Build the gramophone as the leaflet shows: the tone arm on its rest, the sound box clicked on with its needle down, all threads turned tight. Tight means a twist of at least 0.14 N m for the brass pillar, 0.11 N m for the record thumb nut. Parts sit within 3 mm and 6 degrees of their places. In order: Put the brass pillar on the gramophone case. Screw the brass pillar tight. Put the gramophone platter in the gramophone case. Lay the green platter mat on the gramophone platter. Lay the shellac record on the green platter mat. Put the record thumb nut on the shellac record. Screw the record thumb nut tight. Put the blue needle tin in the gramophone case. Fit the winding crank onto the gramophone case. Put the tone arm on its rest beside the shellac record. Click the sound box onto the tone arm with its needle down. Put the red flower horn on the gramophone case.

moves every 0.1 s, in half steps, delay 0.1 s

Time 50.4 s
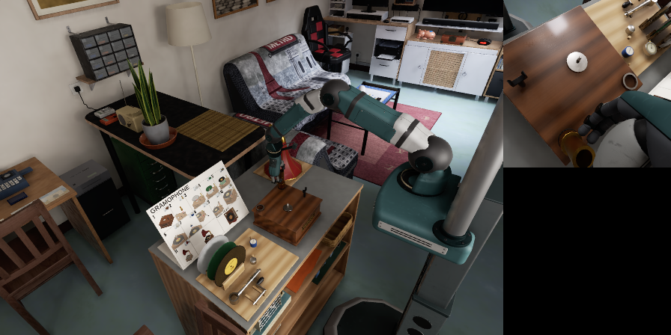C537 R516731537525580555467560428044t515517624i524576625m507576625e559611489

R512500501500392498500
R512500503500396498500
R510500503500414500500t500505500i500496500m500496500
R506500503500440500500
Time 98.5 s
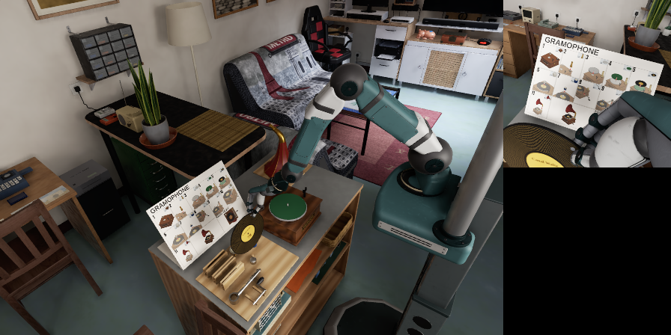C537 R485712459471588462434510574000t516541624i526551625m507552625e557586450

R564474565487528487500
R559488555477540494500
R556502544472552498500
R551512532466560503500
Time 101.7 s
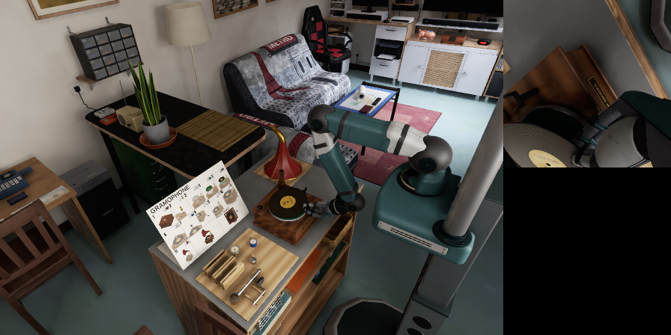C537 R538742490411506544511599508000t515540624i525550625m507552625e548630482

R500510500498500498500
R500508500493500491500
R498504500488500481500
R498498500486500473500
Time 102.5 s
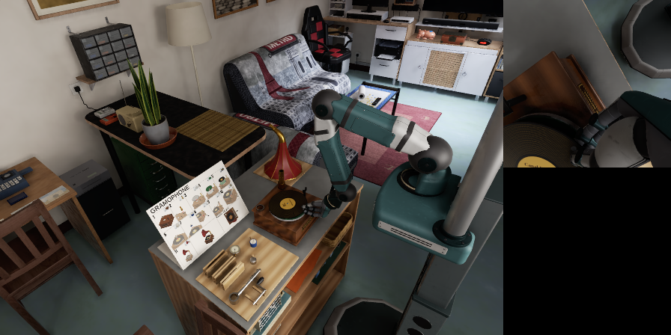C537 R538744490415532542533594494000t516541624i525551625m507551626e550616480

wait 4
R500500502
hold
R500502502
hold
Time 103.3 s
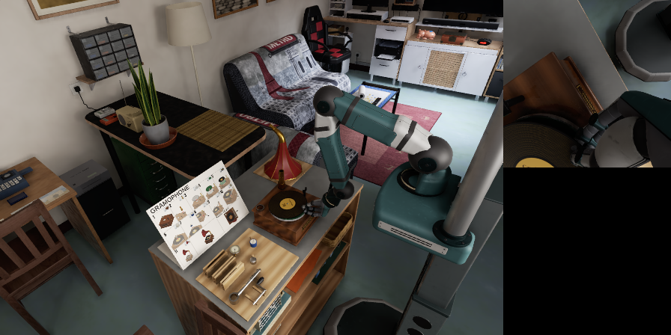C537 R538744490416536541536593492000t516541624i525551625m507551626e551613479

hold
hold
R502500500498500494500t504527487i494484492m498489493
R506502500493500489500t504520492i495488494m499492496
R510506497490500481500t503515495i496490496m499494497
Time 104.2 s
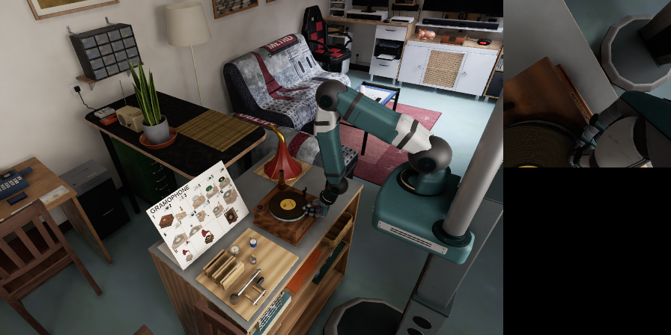C537 R540746489422551537549586484000t517537625i524551625m506551626e553608478

R521502490495500492500t499501499i501502500m500502500
R513500493t499493500i501506499m500509500
R509496493t499496500i501508501m500507500
R509496493t499494500i500508500m500508500
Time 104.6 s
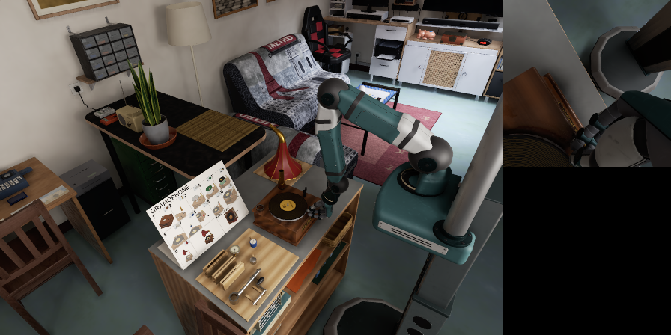C537 R544747487426557535554582481000t516539625i524553625m507553625e554606478

R510494495t499495500i499506500m500505500
R510496495
hold
hold
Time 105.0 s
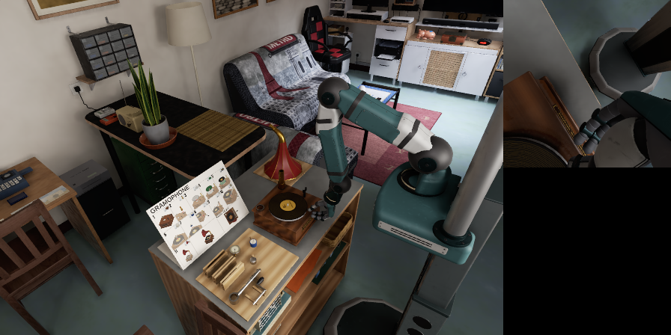C537 R546746486426557535554582481014t515532625i524561625m507561625e554606478

hold
R496488498506484498500m500501500
R488472495512466497500t500498500i500502500m500502500
R475456490520444496500
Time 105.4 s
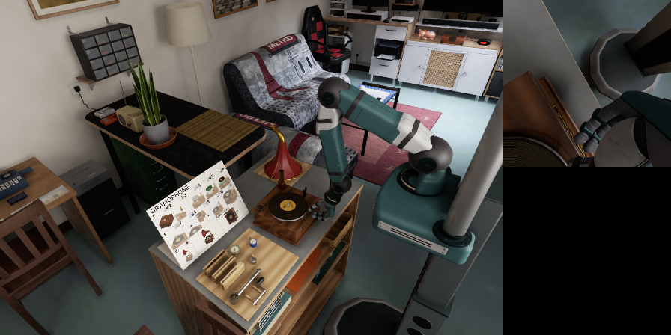C537 R546745485425557533556582484015t515532625i524562625m507562625e554605478

R465452487526428494500t500497500i500503500m500503500
R454464482528424494500
R446482476526426496500t500497500i500503500m500503500
R435494471530422496500
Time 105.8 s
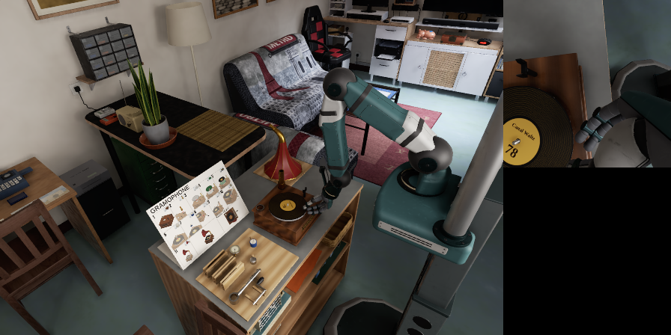C537 R539737482418557504557579524021t515529625i524565625m507565625e557597474

R423498466534412495500t500497500i500503500m500503500
R419498463536408493500
R416496459538408493500t500496500i500503500m500503500
R416494459538408495500t500497500
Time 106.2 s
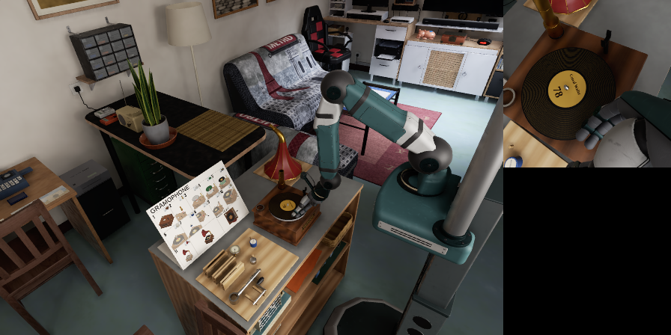C537 R524736474429564470530566569027t515526624i524568625m507568625e554597468

R414496455540408497500t500496500i500503500m500503500
R414502453542408497500
R414510453544408496500t500497500i500504500m500504500
R416528453544410498500
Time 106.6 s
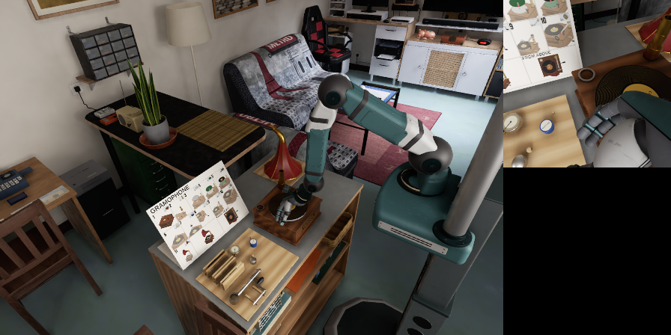C537 R507736465459578453478542588034t515522624i524571625m507571625e550598460

R420548450546412500500t500497500i500504500m500503500
R422572450548412500500i500502500
R426588450548414502500t500497500i500502500m500503500
R434588453544422502500
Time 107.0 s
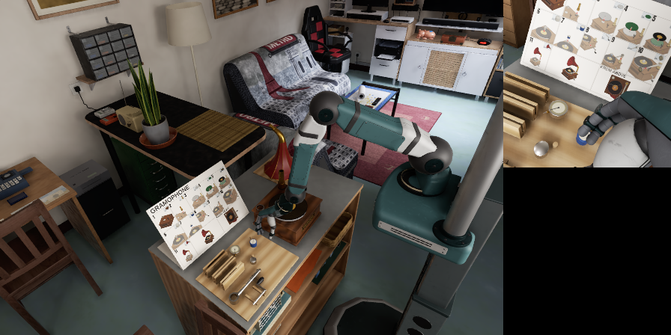C537 R491746456489593465426516566041t515519624i524575625m507575625e543609453

R444578458540432503500t500498500i500502500
R461558471530452504500
R478536482518470504500
R491518491
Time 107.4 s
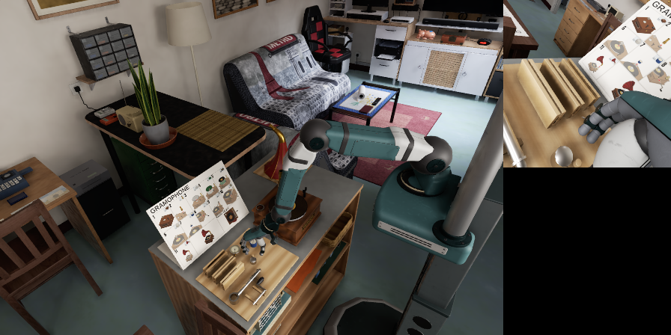C537 R480762449499599490403502525045t515517624i524577625m507577625e536626447

R498506496502496502500
hold
R500500500
hold
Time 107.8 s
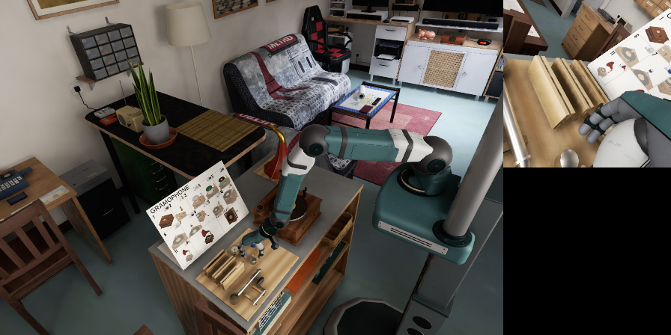C537 R479765448498600494402500519045t514517624i524577625m507577625e536629446

R500506502
R500514502
R500526500
R500532500
R502530500
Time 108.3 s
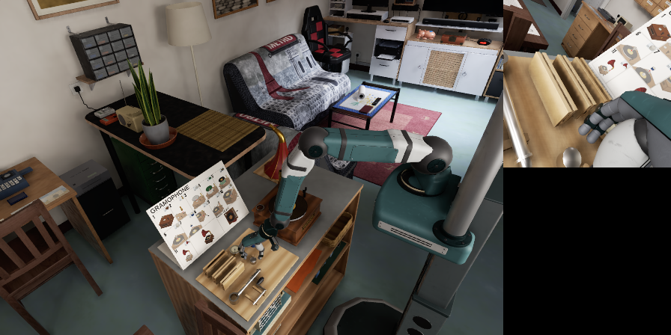C537 R478768448498600494402500519045t514517624i524577625m507577625e535632446

R500518502
R500510502
hold
hold
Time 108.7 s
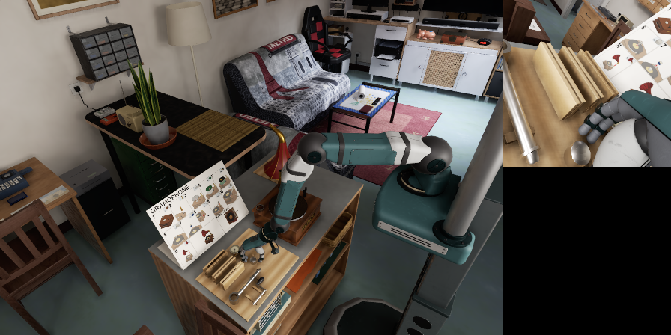C537 R478772448498600494402500520045t514517624i524577625m507577625e535636447

Rt501506500i500495500m500495500
hold
Ri500495500m500495500
Rt500504500i500495500m500495500
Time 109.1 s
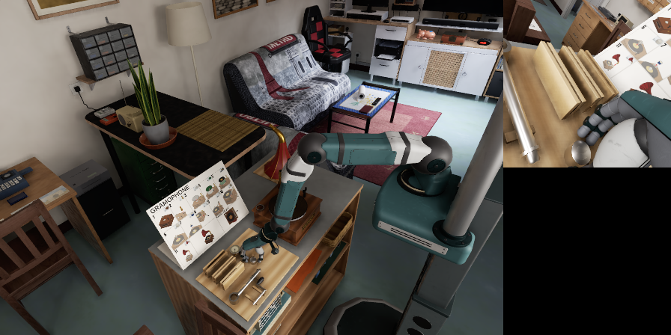C537 R479772448498600494402500520037t515522624i524573625m507573625e535636447

Rt500504500i500495500m500495500
Rt500504500i500495500m500495500
Rt500505500i500495500m500495500
Rt500505500i500495500m500495500
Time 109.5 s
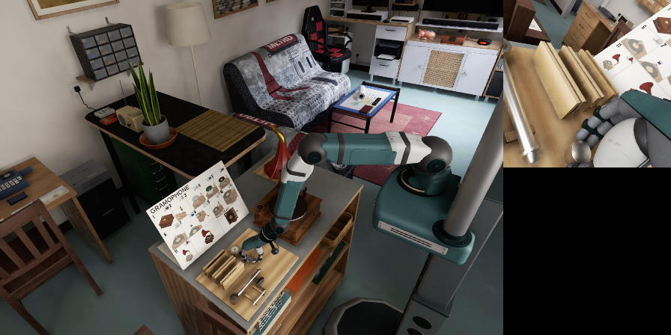C537 R479772448498600494402500520027t515526625i524567625m507567625e535636447

Rt500505500i500495500m500494500
Rt500504499i500498499m499498499
Rt501511496i499495498m499495497
Rt502519494i499492497m499493496
Rt502520493i498491497m500492496
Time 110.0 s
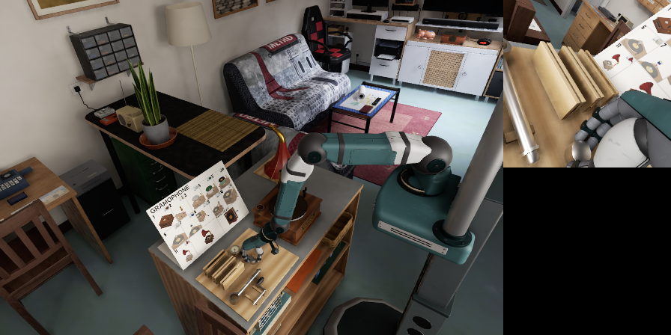C537 R479772448498600494402500520022t515528625i524565625m506564625e535636447

Rt501519494i498490497m500492497
hold
hold
hold
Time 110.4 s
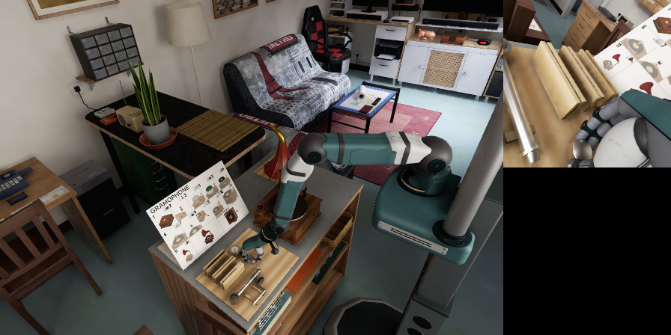C537 R479772448498600494402500520020t516529624i523565625m506564625e535636447

hold
R502498498
hold
R500498500
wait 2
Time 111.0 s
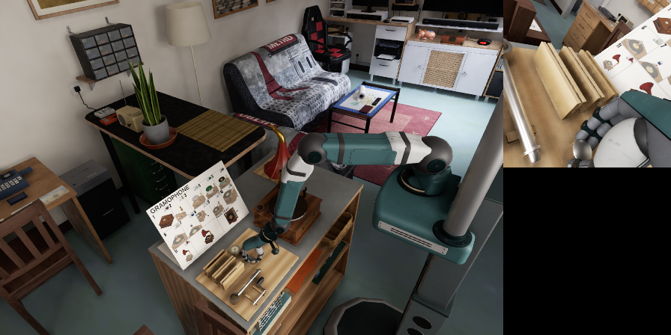C537 R479772448498600494402500520020t516529624i523565625m506564625e535636446

R500488500
R502474502
R507466507500502500500
R516464519500504498500
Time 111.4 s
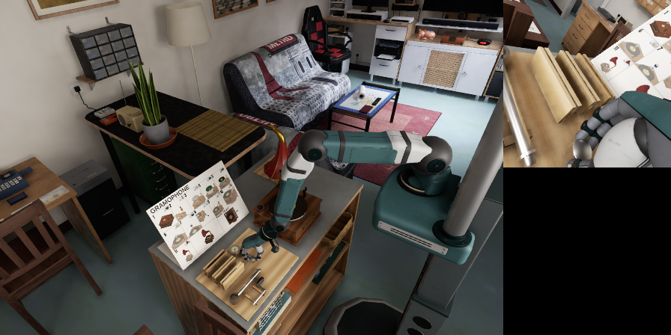C537 R479769448498600494402500520020t516529624i523565625m506564625e535633447

R525458534500508500500
R536452547500510500500
R545446559500514500500
R552440566500516498500t500518495i499490497
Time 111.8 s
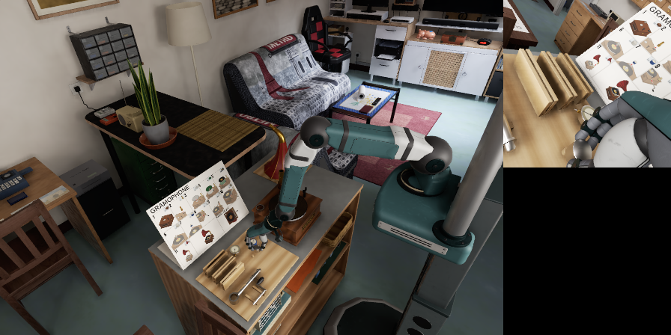C537 R485760456498600494403500526020t516529624i523565625m506564625e537624450

R554436570500518500500
R556436572500518500500
R554438572500518498500
R554438572500518498500
